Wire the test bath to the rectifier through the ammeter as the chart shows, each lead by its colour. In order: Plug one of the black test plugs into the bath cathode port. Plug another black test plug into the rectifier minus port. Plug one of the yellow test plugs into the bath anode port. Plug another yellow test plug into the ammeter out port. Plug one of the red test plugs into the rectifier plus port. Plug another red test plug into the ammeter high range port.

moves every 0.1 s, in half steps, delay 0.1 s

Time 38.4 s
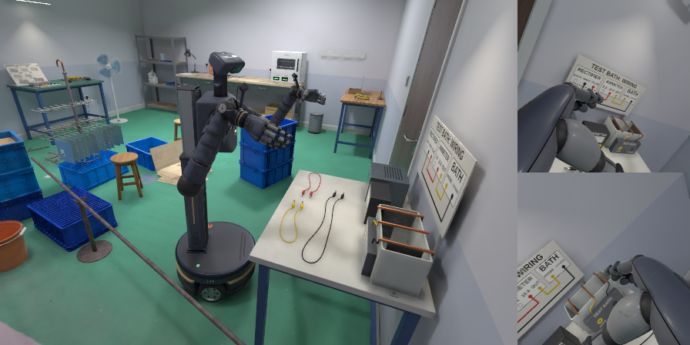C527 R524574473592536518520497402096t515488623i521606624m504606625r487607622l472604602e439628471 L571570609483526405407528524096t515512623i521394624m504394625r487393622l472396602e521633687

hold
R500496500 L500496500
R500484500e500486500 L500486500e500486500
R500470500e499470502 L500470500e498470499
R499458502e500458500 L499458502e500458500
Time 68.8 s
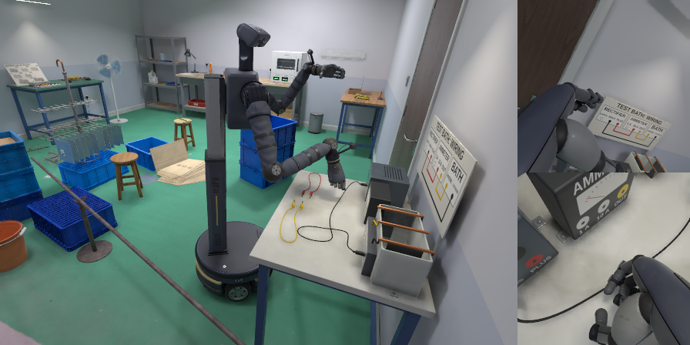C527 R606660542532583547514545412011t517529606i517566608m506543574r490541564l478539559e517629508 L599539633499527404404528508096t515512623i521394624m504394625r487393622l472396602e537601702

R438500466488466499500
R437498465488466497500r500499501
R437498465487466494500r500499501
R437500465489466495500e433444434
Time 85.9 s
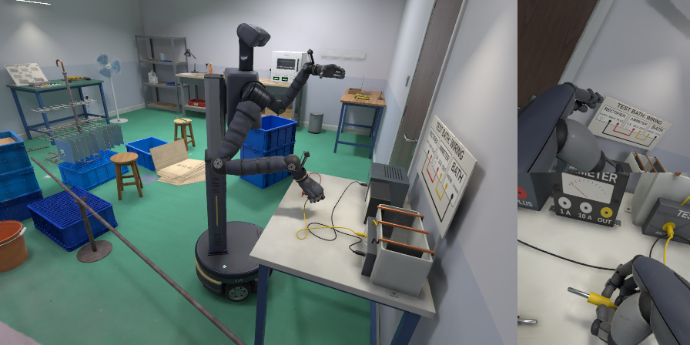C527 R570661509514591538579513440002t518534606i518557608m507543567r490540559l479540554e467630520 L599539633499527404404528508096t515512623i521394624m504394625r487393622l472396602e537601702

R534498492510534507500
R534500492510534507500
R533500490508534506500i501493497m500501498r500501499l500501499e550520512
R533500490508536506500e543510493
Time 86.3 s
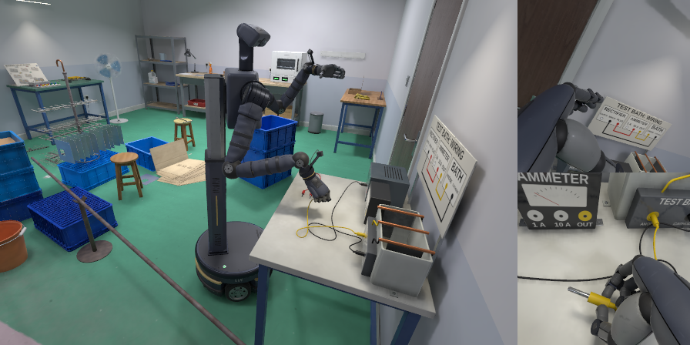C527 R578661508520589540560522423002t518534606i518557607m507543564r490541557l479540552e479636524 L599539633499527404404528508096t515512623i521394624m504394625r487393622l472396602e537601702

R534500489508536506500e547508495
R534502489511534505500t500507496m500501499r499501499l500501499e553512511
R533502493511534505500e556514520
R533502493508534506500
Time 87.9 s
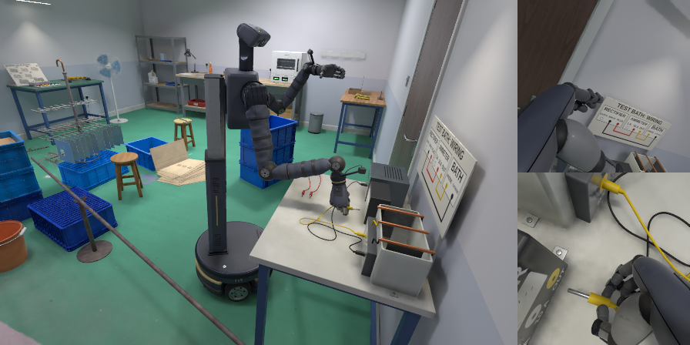C527 R607669500550581532470550419002t517534606i518558608m507545562r490542556l478542551e516638531 L599539633499527404404527508096t515512623i521394624m504394625r487393622l472396602e537601702

hold
hold
R498500499499506502500
R501498498501510503500
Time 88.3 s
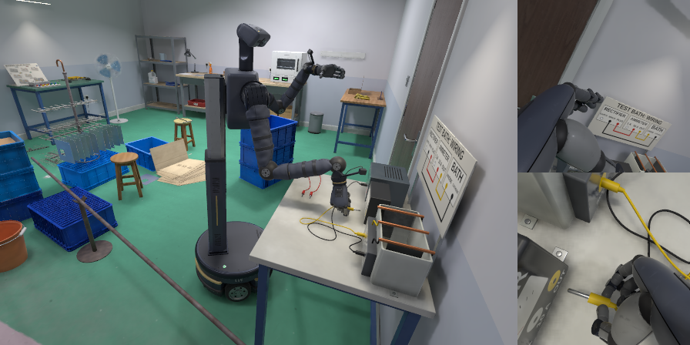C527 R607669500550581530468550419002t517534606i518558608m507545562r490542556l478542551e516638531 L599539633499527404404528508096t515512623i521394624m504394625r487393622l472396602e537601702

R507498497501508503500
R513500494
R516500494500502500500
R516500494
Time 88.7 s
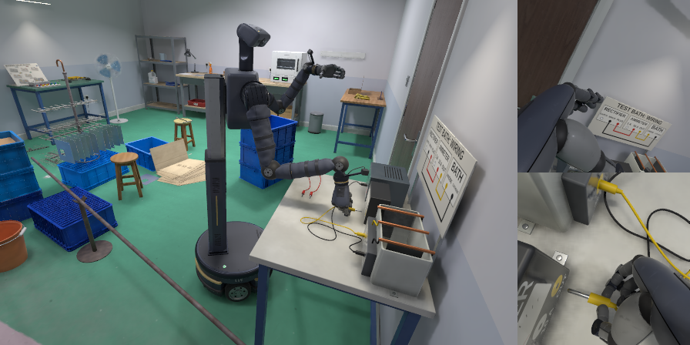C527 R609669499550582529464550421002t517534606i518558608m507545562r490542556l478542551e520637531 L599539633499527404404527508096t515512623i521394624m504394625r487393622l472396602e537601702

R516498494
R513498494
R513498494
R513500494
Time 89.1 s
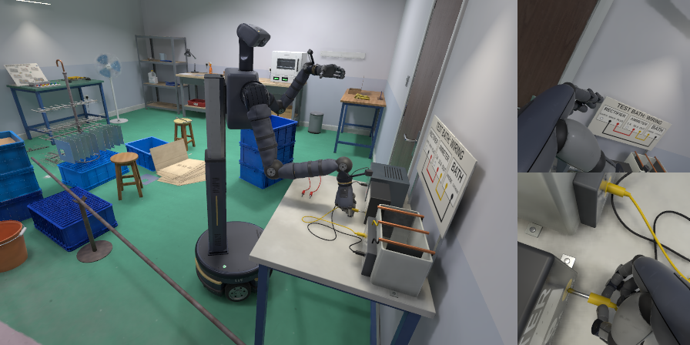C527 R612669497550582528464550421002t517534606i518558608m507545562r490542556l478542551e523636530 L599539633499527404404528508096t515512623i521394624m504394625r487393622l472396602e537601702

R509500497
hold
hold
hold
R503500499t502512494i503487492m500500502r500501501l501500501
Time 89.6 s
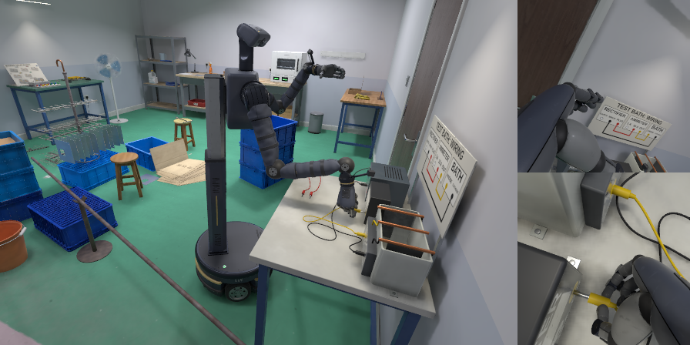C527 R614669497550582528464550421002t517534606i518558608m507545562r490542556l478542551e524636530 L599539633499527404404528508096t515512623i521394624m504394625r487393622l472396602e537601702

R507500497t503520488i504481486
R513500494t503522486i505479484m500500501
R519498493t504524486i505479485
R522498493t504523486m500500499r500500499
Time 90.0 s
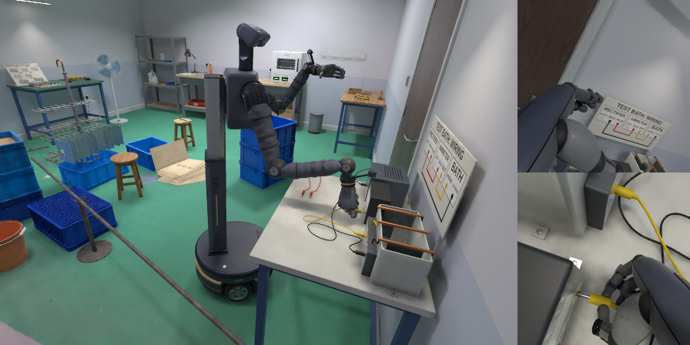C527 R616669496550582528464550421001t517535606i519557607m507545564r490543557l479542552e526635530 L599539633499526404404528508096t515512623i521394624m504394625r487393622l472396602e537601702

R520500492l500500499
R524498489
R529498488
R533498486
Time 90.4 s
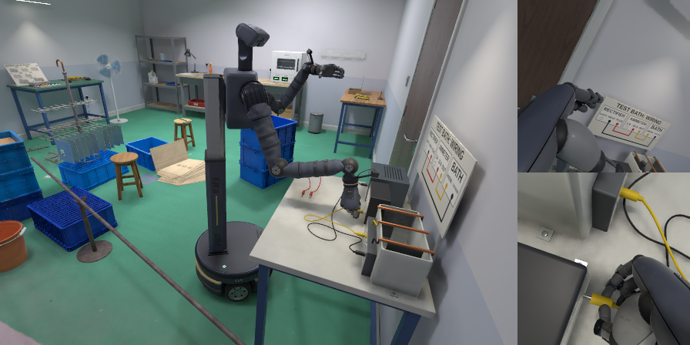C527 R618669495550582528464550421001t515535605i518557607m507545563r490543556l478542551e529633529 L598539633499526404404528508096t515512623i521394624m504394625r487393622l472396602e537601702

R530500487
R523498491
hold
hold
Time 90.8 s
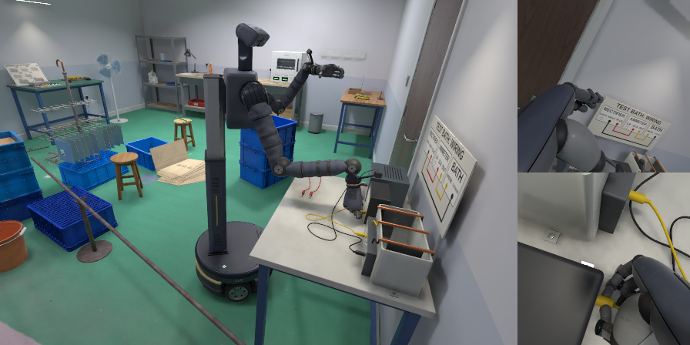C527 R620669495550582528463550421000t514536605i518557607m507545563r490543556l478542551e531632529 L598539634499526404404528508096t515512623i521394624m504394625r487393622l472396602e537601702

hold
R511498495
R501498498
R496500499
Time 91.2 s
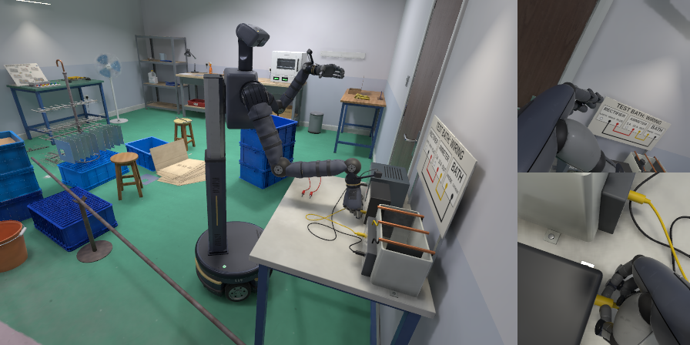C527 R619669495551582528464550421001t515536605i518557608m507545563r490543556l478542551e530633529 L599539633499526404404528508096t515512623i521394624m504394625r487393622l472396602e537601702

R492500502
R493498503
hold
hold
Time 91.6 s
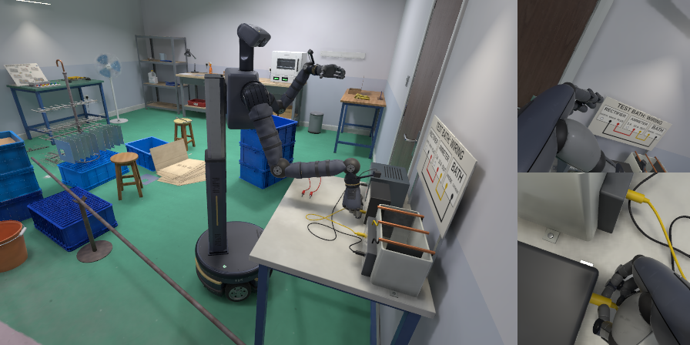C527 R619669495551581528464550421001t516535606i518557608m507545563r490543556l478542551e529634529 L599539633499527404404527508096t515512623i521394624m504394625r487393622l472396602e537601702

R496500499t503518489i504483489 L498500499
R498500499t501506497i501493497
R499500502t500499500i500501500 L497500501
R497496501t500498500i500502500
R484482499t501496501i500503499
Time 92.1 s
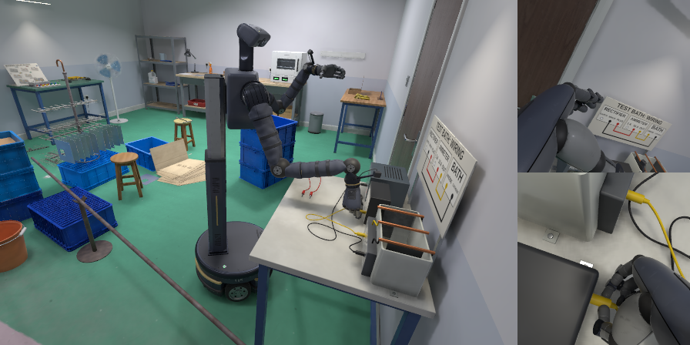C527 R619669495550582528464550421003t516534606i518558608m507545563r490543556l478542551e529633529 L599539633499527404404528508096t515512623i521394624m504394625r487393622l472396602e537602702

R465464498499498497500t500496501i500503499e472508491
R454450508499492497500t501496500i499506500m500499505r500500503l500498504e462512489 L499498502
R450442517501484498500m500500506r500499504l500499503e462510489
R460448528503474499500m500500506r500498507l501498506
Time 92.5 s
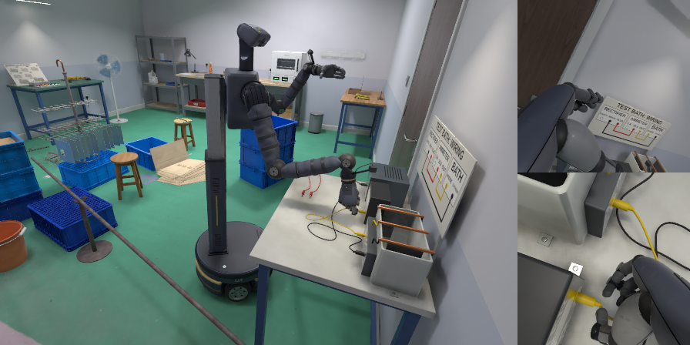C527 R611660496550581530468550420010t517529607i518563608m507544565r490542557l478541552e522636527 L599539633499527404404528508096t515512623i521394624m504394625r487393622l472396602e537601702

R470456538503468499500m500500506r500499504
R474460543504466501500r500501504l500500503
R474462543504464501500m500499504r500500502l500500502
R475462541506464499500r500500502l500500502
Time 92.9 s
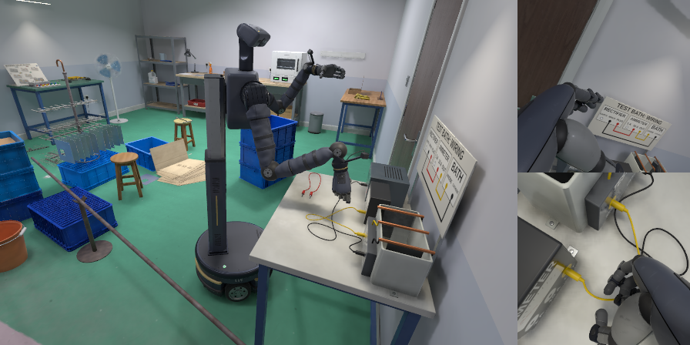C527 R604650505542580543488552415011t517529606i517565608m507544572r490542563l478540557e517636525 L599539633499527404404527508096t515512623i521394624m504394625r487393622l472396602e537601702

R477462542506464499500
R477462542504466501500r500499501
R478464541504468501500r500499501l501500501
R480470534504472501500e498496484
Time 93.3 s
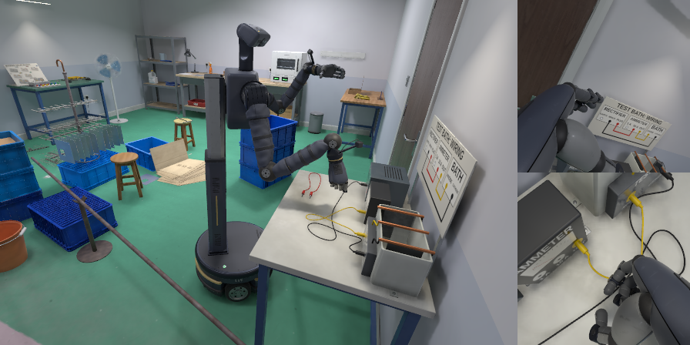C527 R598642515529578555510554417011t517529606i517565608m507543574r490541565l478539559e516636524 L599539633499527404404528508096t515512623i521394624m504394625r487393622l472396602e537601702

R485478526503478499500r500500501e498496482
R492488512e501496488
R498496503502496501500
hold
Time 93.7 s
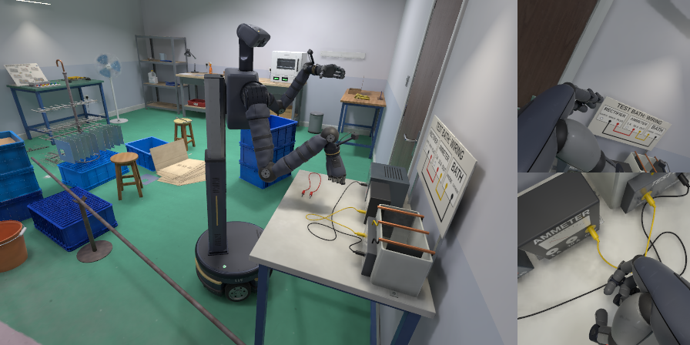C527 R595638519522578559521555419011t517529606i517565608m507543574r490540566l479539560e516635521 L599539633499527404404528508096t515512623i521394624m504394625r487393622l472396602e537601702

R500500500500500500500
hold
B500500497
B500500492
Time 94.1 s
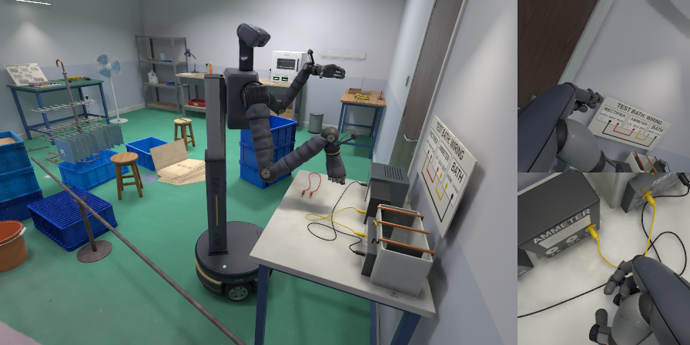C527 R595638519521578559521556420011t517529606i517565608m507543574r490541566l479539560e516635521 L599539633499527404404528508096t515512623i521394624m504394625r487393622l472396602e537601702

B500500486
B500500480
B500500475
L499500497 B500500470
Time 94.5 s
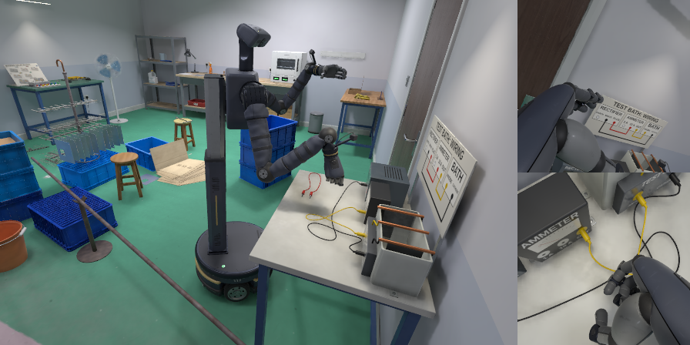C527 R591638514524578558517556419011t517529606i517565608m507543574r490541566l479539560e511635518 L601539627495526404405528513096t515512623i521394624m504394625r487393622l472396602e543601698

B500500465
R499500497 B500500460
B500500455
B500500450
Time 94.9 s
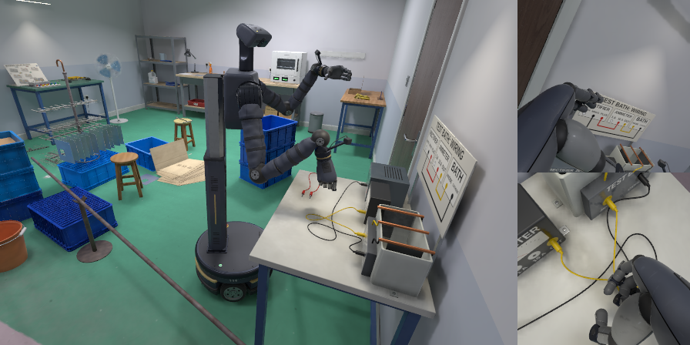C527 R580638500531578555508556417011t517529606i517565608m507543574r490541566l479539560e501635514 L603539612484526405407528523096t515512623i521394624m504394625r487393622l472396602e554602688

B500500445
B500500441
B500500438
B500500435
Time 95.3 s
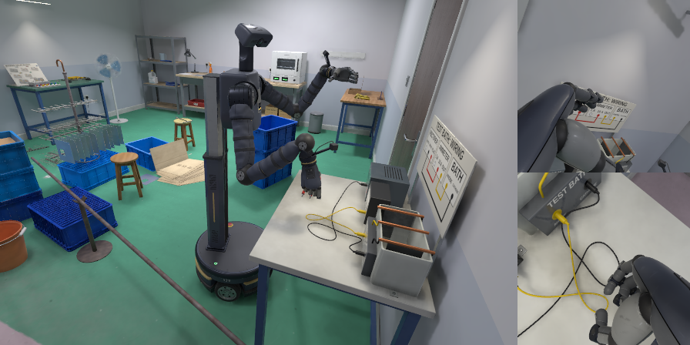C527 R561638483540578549493556417011t517529606i517565608m507543574r490541566l479539560e485635510 L603539589468527409412527539096t515512623i521394624m504394625r487393622l472396602e568602672

R497500501 L498500499 B499500431
B499500427
B500500424
B500500422
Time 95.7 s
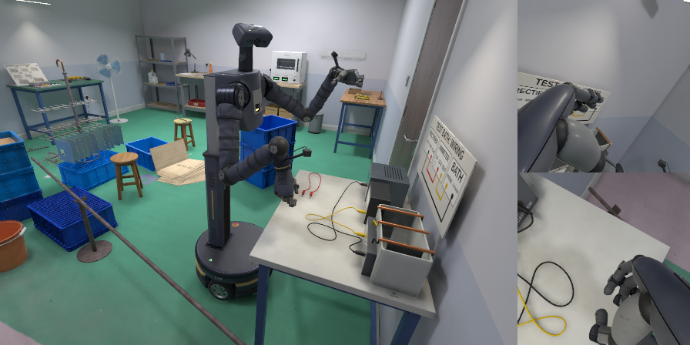C527 R533638467549578539476556421011t517529606i517565608m507543574r490541566l479539560e465635510 L597539561449527418423528557096t515512623i521394624m504394625r487393622l472396602e582602649

L501500498 B500500420
B500500419
B500500417
R498498499 B500500416
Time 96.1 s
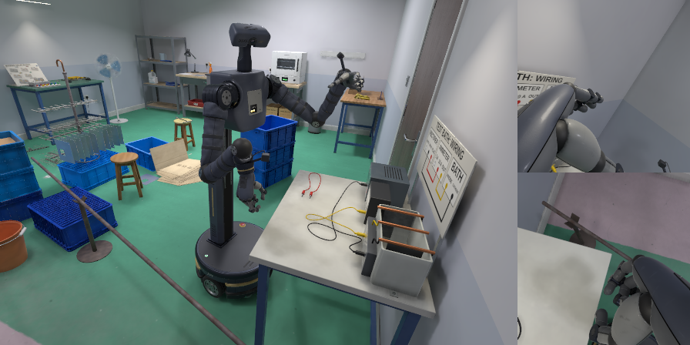C527 R499638456558578526457556429011t517529606i517565608m507543574r490541566l479539560e442635515 L584539532430527433439527574096t515512623i521394624m504394625r487393622l472396602e590602621

B500500415
B499500415
B499500415
B500500416
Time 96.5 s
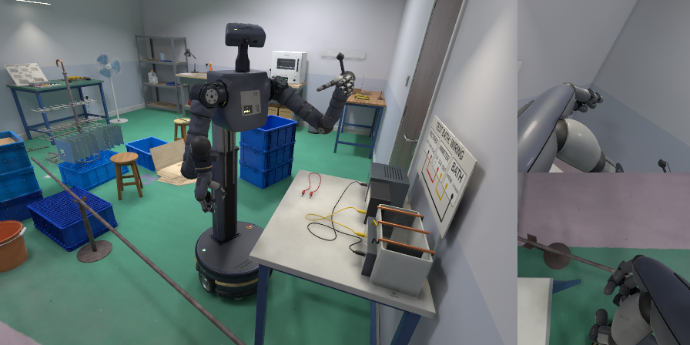C527 R460638453562578510440556443011t517529606i517565608m507543574r490541566l479539560e421635525 L562539505416527454460527588096t515512623i521394624m504394625r487393622l472396602e591602589

B500500416
B500500417
B500500419
B500500422
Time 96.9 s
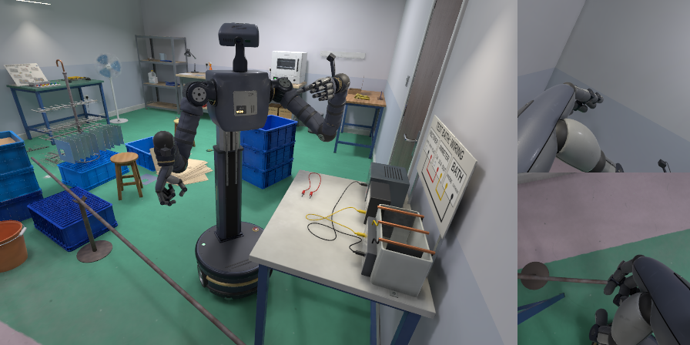C527 R423638461563578494427556460011t517529606i517565608m507543574r490541566l479539560e403635540 L534539485406527477484527595096t515512623i521394624m504394625r487393622l472396602e584601559

B500500424
R502500501 B500500426
B500500429
B499500433
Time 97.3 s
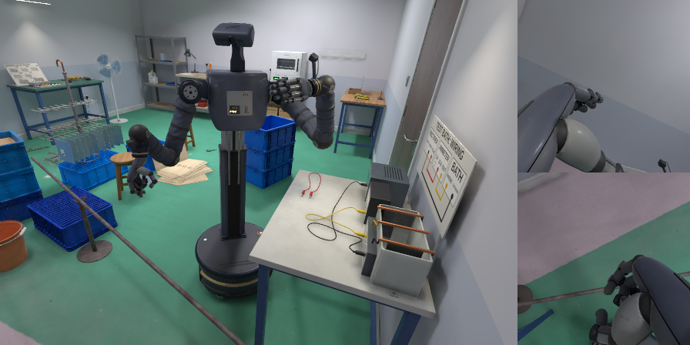C527 R392638476560578480420556477011t517529606i517565608m507543574r490541566l479539560e392635557 L506539474404527499506527596096t515512623i521394624m504394625r487393622l472396602e572601535

B499499437
B500499440
B500499444
B500499449
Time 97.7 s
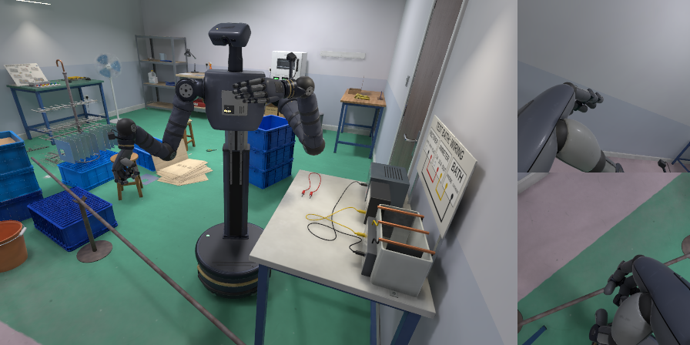C527 R370638494555577469417556493011t517529606i517565608m507543574r490541566l479539560e385635573 L481539470405527517525528593096t515512623i521394624m504394625r487393622l472396602e558601518

L503500499 B500499453
B500499458
R503498499 B500499463
B500499468
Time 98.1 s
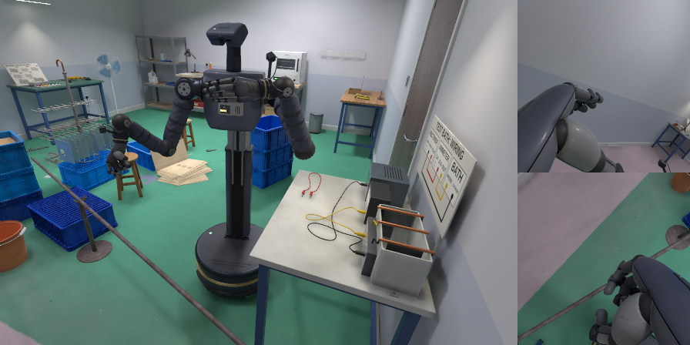C527 R356638509550577461417556505011t517529606i517565608m507543574r490541566l479539560e382635585 L463539470408527530537528589096t515512623i521394624m504394625r487393622l472396602e547601507

R501500498 B500499474
B499499479
B499499485
R503498499 L503498502 B500499490
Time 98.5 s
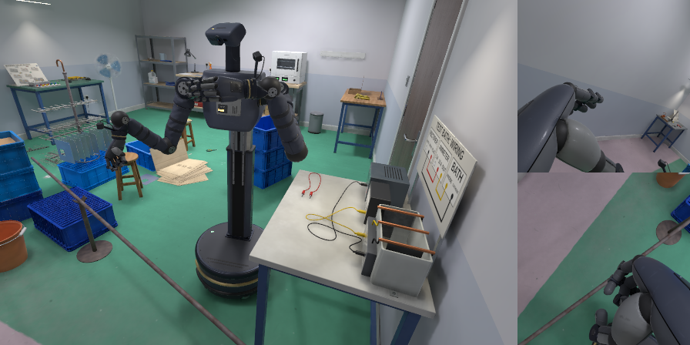C527 R350638518547578458418556511011t517529606i517565608m507543574r490541566l479539560e381635591 L453539471411527537544527586096t515512623i521394624m504394625r487393622l472396602e540602502

B500499495
R501500498 B504499499
B512499500
L499502497 B521500503
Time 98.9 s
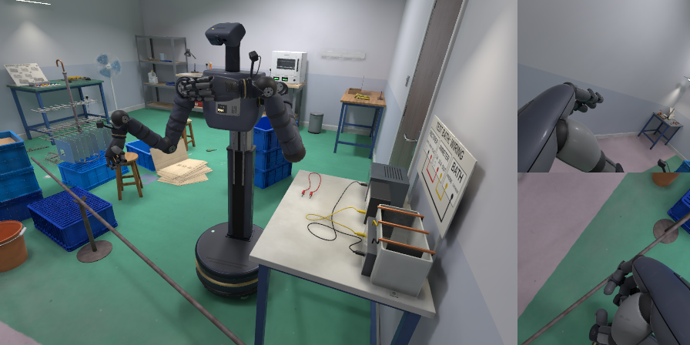C527 R348637520546577456418556513011t517529606i517565608m507543574r490541566l479539560e380635590 L451539471412527539546528585096t515512623i521394624m504394625r487393622l472396602e538601499

B531500506
B540500507
B547500506
B554501507
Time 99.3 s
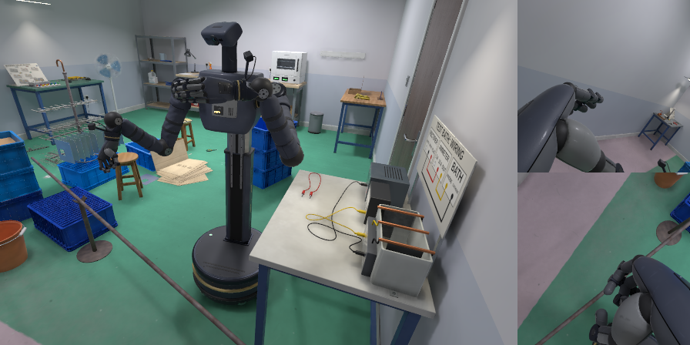C527 R344638505546577456418556513011t517529606i517565608m507543574r490541566l479539560e376635574 L446539456412527539546528584096t515512623i521394624m504394625r487393622l472396602e534602482

B560501506
B564501504
B566501503
B567501503
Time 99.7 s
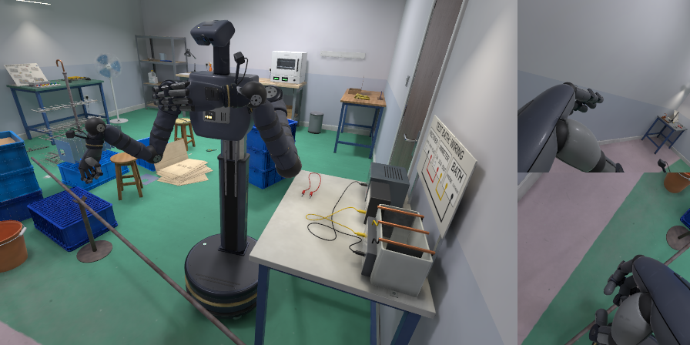C527 R338638479546578457418556513011t517529606i517565608m507543574r490541566l479539560e370635547 L440539430412527539545528585096t515512623i521394624m504394625r487393622l472396602e528602456

B567501502
B565501501
B562501501
B557501500
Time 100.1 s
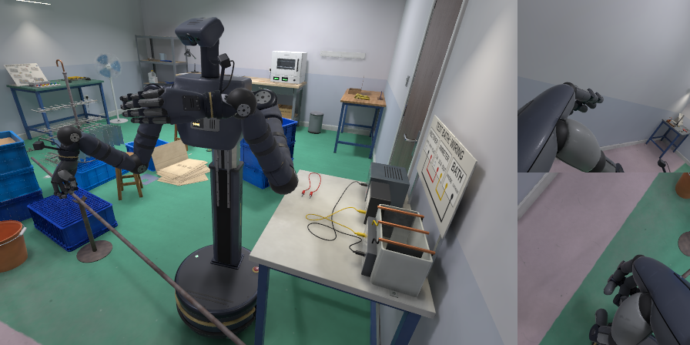C527 R331638450546578457418556512011t517529606i517565608m507543574r490541566l479539560e363635518 L434539401412527539545527585096t515512623i521394624m504394625r487393622l472396602e521602428

B551501499
B544501498
B536501498
B527501498
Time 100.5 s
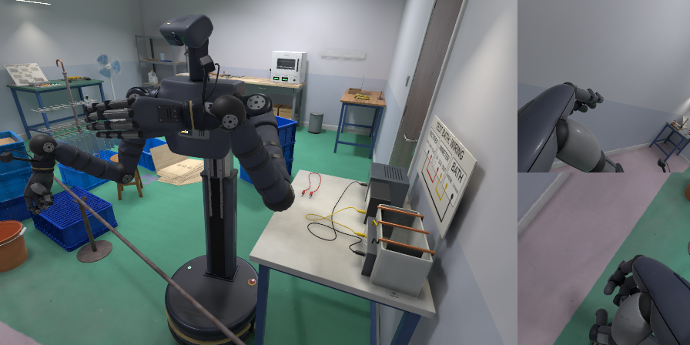C527 R326638428546578457418556512011t517529606i517565608m507543574r490541566l479539560e358635499 L429539380412527538545527585096t515512623i521394624m504394625r487393622l472396602e517602409

B518501498
B509501498
B502501502
B499501510
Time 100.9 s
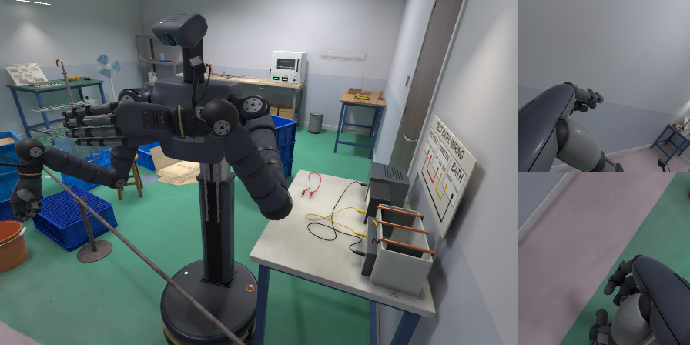C527 R324638422546578457418556513011t517529606i517565608m507543574r490541566l479539560e357635494 L427539373412526539545527585096t515512623i521394624m504394625r487393622l472396602e515602404

B499501520
L504500498 B500501529
R503500495 B500501538
B500501545
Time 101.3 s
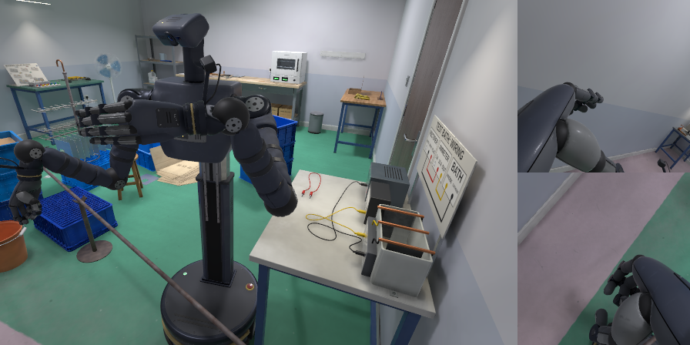C527 R330638414549577460417556507011t517529606i517565608m507543574r490541566l479539560e358635487 L436539373409527532539528588096t515512623i521394624m504394625r487393622l472396602e523602410

B500501552
L502498504 B500501559
B500501565
R501500498 L503500499 B500501569
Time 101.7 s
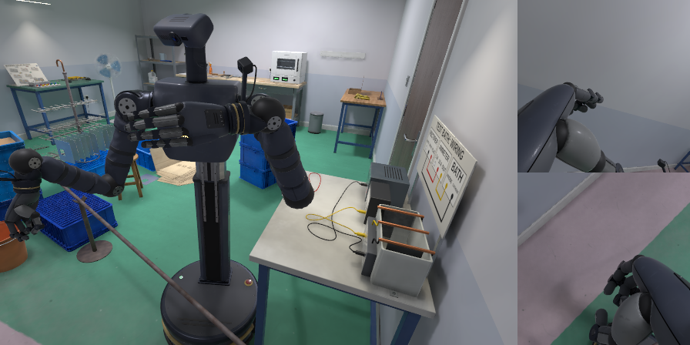C527 R347638396555577469417556493011t517529606i517565608m507543574r490541566l479539560e363635471 L458539373405527517524528593096t515512623i521394624m504394625r487393622l472396602e539601425

B499501573
L502500501 B499501577
B500501580
R502498501 B500501581
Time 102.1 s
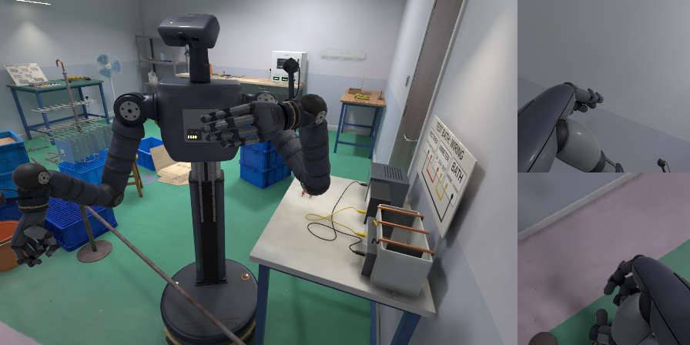C527 R374638375561578482421556474011t517529606i517565608m507543574r490541566l479539560e373635452 L488539379404527495502527596096t515512623i521394624m504394625r487393622l472396602e555602448

B499501580
B499501579
R499500502 B500501578
B500501576
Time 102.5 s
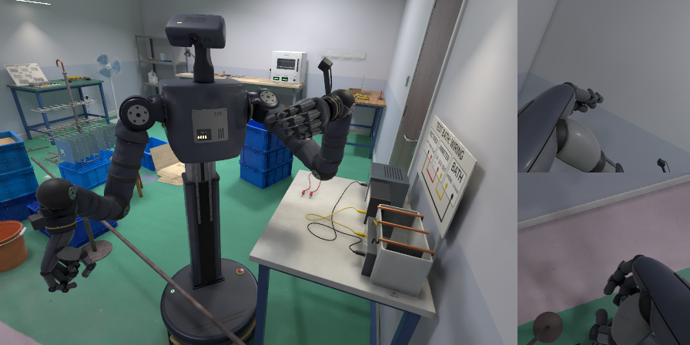C527 R408638361563578498430556456011t517529606i517565608m507543574r490541566l479539560e388635435 L518539392408527471479527594096t515512623i521394624m504394625r487393622l472396602e565602476

B499501571
B499501566
B499501562
B499501556
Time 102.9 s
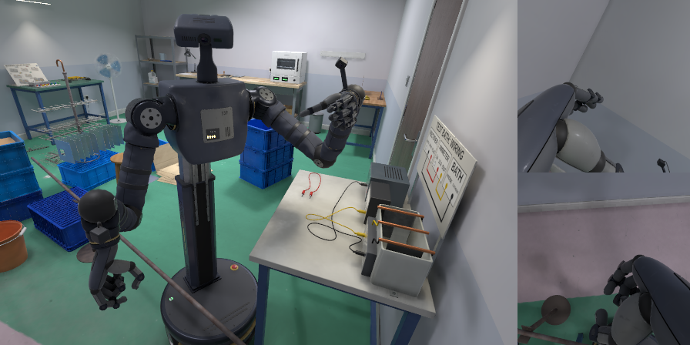C527 R440638356562578511441556442011t517529606i517565608m507543574r490541566l479539560e403635424 L540539409416526452459527587096t515512623i521394624m504394625r487393622l472396602e568602500

R497500501 B499501548
B500501540
B500501532
R498500499 L498500496 B499502523
